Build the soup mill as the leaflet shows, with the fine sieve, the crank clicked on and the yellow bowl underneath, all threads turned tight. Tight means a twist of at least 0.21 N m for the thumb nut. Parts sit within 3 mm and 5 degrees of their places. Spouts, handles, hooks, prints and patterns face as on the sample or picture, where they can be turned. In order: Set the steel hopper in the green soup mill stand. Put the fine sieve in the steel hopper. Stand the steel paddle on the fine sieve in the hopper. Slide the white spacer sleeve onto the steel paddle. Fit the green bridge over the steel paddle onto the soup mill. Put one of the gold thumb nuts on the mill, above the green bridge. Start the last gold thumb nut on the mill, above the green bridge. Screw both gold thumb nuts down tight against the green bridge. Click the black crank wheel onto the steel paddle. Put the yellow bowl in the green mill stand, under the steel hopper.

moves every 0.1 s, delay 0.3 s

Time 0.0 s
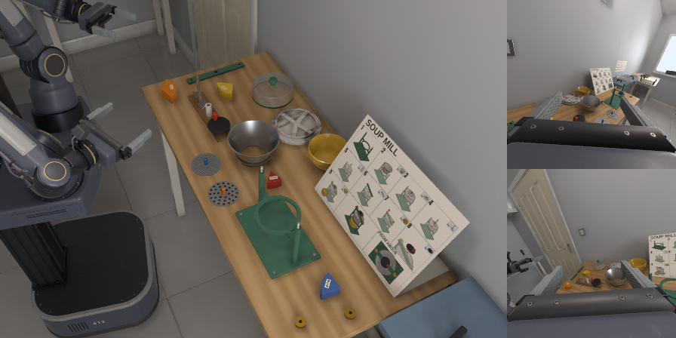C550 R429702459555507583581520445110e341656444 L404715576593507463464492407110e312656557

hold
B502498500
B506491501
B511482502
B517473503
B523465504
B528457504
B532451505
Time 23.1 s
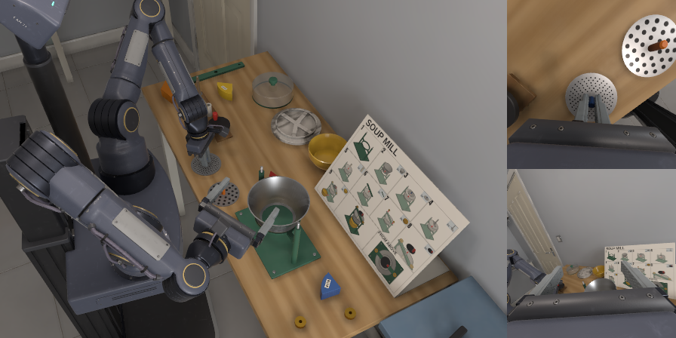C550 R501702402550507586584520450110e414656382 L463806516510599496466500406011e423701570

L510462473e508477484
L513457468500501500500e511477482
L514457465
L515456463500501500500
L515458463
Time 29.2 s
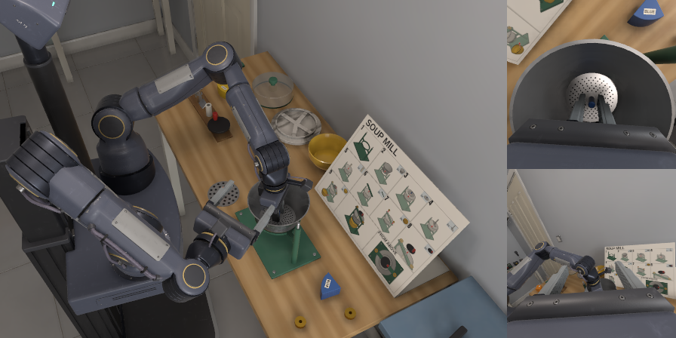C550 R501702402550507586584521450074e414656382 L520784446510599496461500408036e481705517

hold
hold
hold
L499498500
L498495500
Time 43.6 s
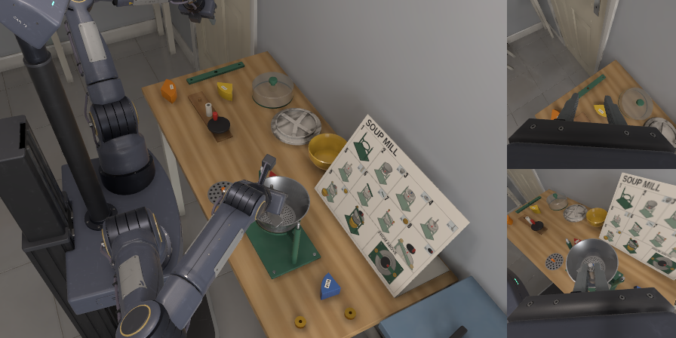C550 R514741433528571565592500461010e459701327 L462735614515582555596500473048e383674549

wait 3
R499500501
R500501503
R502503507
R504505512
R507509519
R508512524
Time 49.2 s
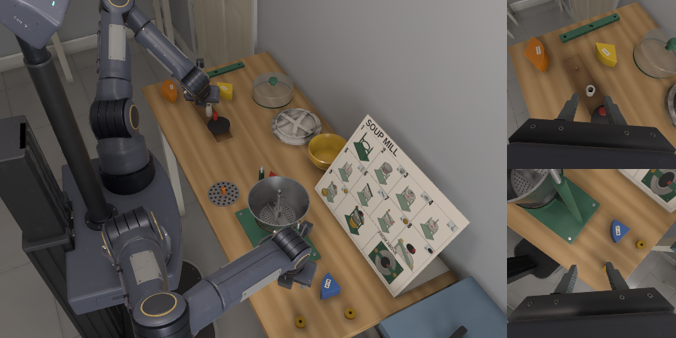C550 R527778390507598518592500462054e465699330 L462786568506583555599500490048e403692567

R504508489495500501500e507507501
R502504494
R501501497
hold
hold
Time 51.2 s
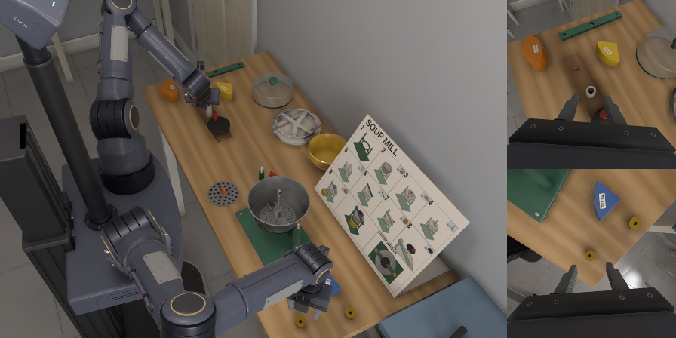C550 R533788377501600501593500462054e474704332 L462790570505583555600500490048e404694569

L499512508
L500508505
L500503503
L500501501
hold
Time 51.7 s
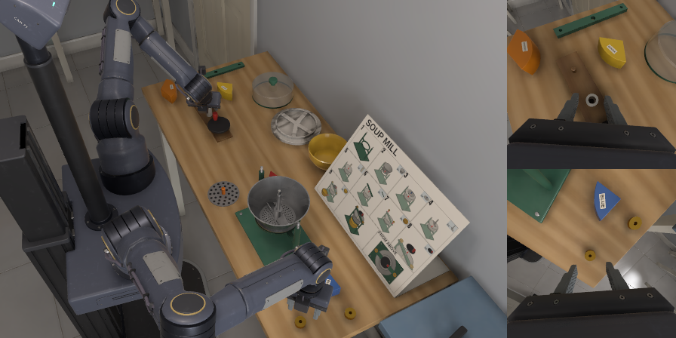C550 R533788378501600501593500462054e474704332 L462799576505583555600500490048e404703573

L499500500
L499500500
hold
hold
L499499500500500500460
L499499500500500500460
L499499500500500500460
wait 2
L500500499500500499468
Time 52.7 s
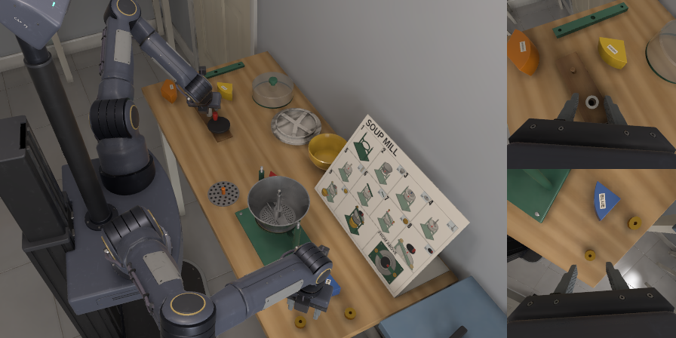C550 R533788377501600501593500462054e474704332 L462799577505583555600500490048e404703573

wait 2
L499500500
L499499500
L499497500
L499493500
L499488499
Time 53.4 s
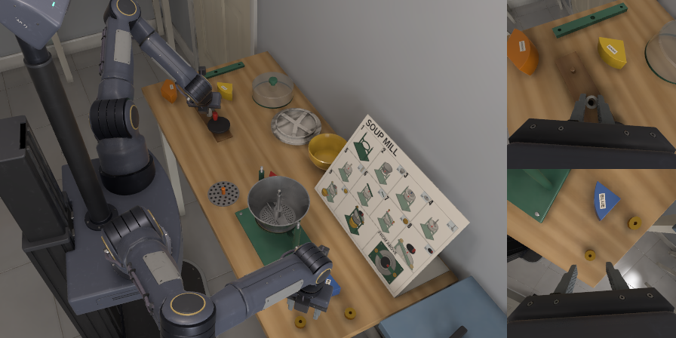C550 R533788377501600501593500462054e474704332 L462799577506583555600500490020e403703573

L501480499500501500500
L504472498500503500500
L508465495500506500500e493472484
L513460491500509500500e493470481
L518456485500512500500e494468478
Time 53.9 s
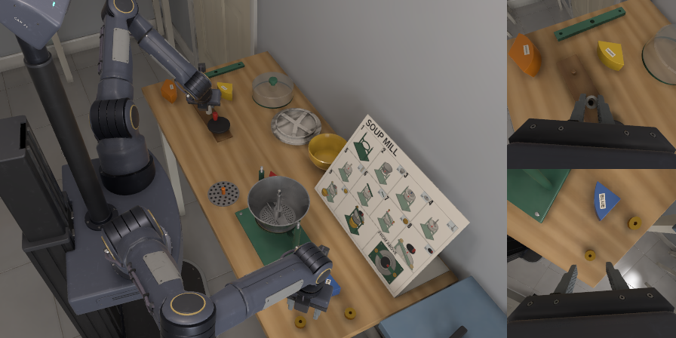C550 R533788378501600500593500462054e474704332 L463793576506583555599500489020e402696570

L522454479500515500500e495467475
L522457471500517500500e496470475
L523459465500519500500e497473475
L521463459500519500500e498478477
L520468455500518500500e500483481
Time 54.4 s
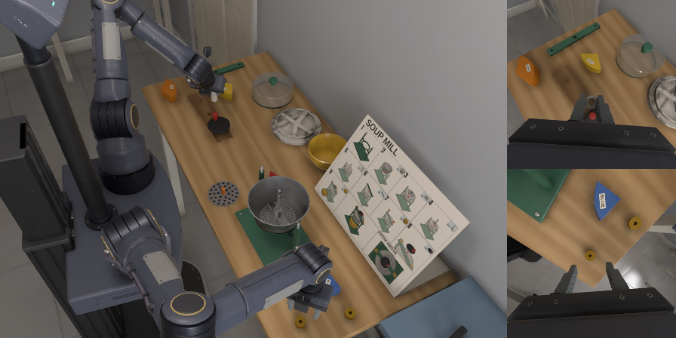C550 R533788377501600500593500462054e474704332 L471772569517583553595500470020e399680558

L518472451500517500500e503487486
L517475448499518500500e507491491
L515480447499518500500e511494495
L515483445499518500500e516497497
R499500500 L515485444500517500500e523499499
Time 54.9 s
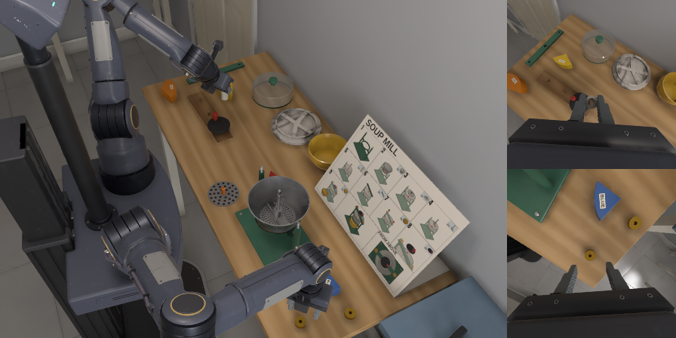C550 R533788377501600501593500462054e474704332 L482755546532583545581501441020e399671549

L515486442500517500500e529501500
L514489443499517500500e534502501
L514491442499517500500e539504500
L514493443499517500500e544506498
L514494442500517499500e548508495
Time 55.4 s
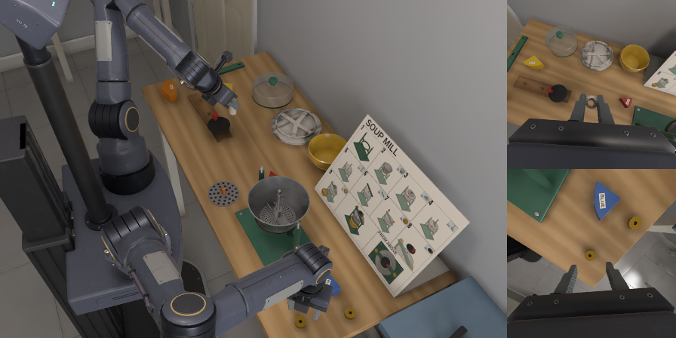C550 R533789377501600501593500462054e474704332 L490747517544583533559501419020e412670548

L515494441500517499500e550509491
L515495441500518500500e550511486
L516496443499518500500e547511483
L518497442499519500500e547512480
L519498445499518499500e543513478
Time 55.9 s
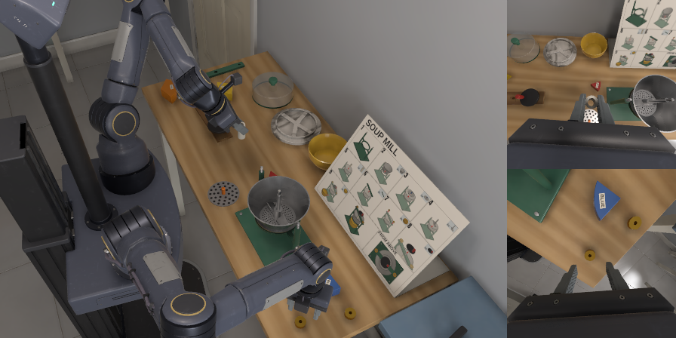C550 R533789377501600501593500462054e474704332 L497744488552583518532501405020e436674544

L518498449500517499500e538514477
L518498454500516499500
L516498462499514500500
L512498473499511500500
L508498482499508499500
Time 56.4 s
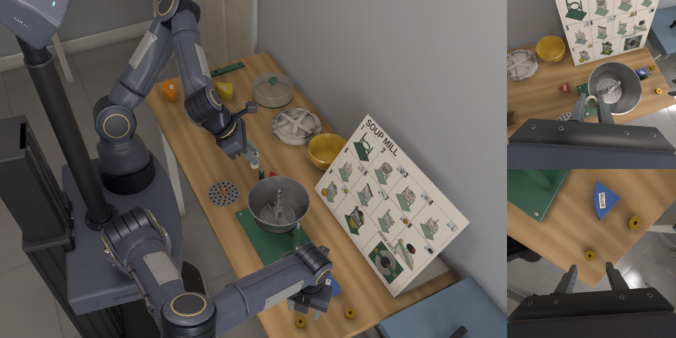C550 R533789377501600501593500462054e474704332 L506743461555584503504501400020e454679534

L504499490500504499500
L501499496500502500500
L500499499
hold
hold
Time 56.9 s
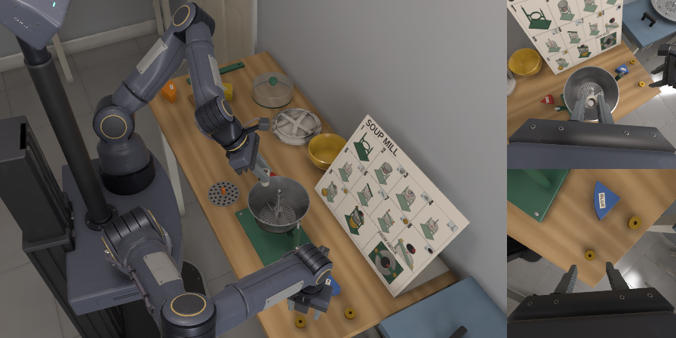C550 R533789377501600501593500462054e474704332 L512743447555584493486500401020e462683527

hold
hold
hold
L498499501
hold
L498499501
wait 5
L500500501
L501500501
L506501500
L511503500
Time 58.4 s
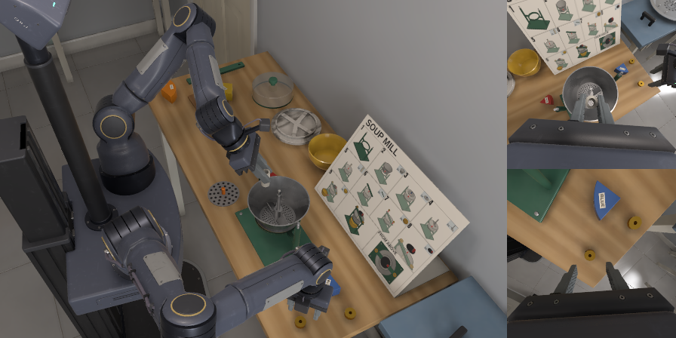C550 R533789377501600501593500462054e474704332 L512743447554584492486500401020e462683527

L515506499
L517507499500500499500e511511497
L514509499
L509511500
L503512500
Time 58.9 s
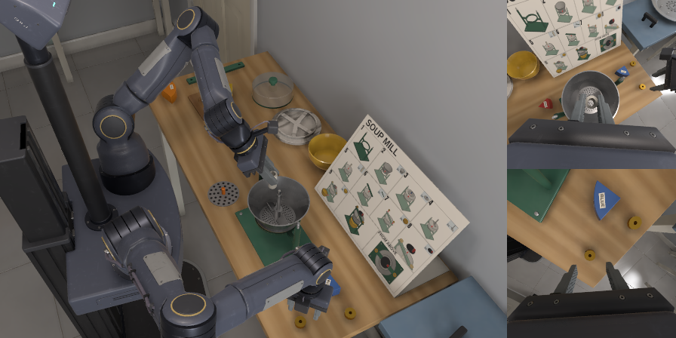C550 R533789377501600501593500462054e474704332 L517745447554584492486500401020e465685527

L500511500
L499511500
L499510500
L498507501
L499504501
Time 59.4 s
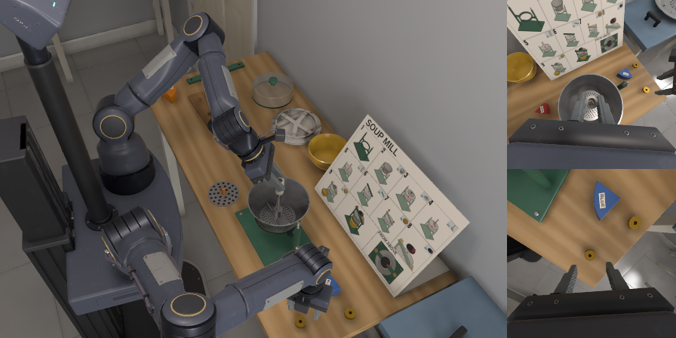C550 R533789377501600501593500462054e474704332 L521751447555583493486500401020e469689525

L499502501
L499501501
hold
hold
hold
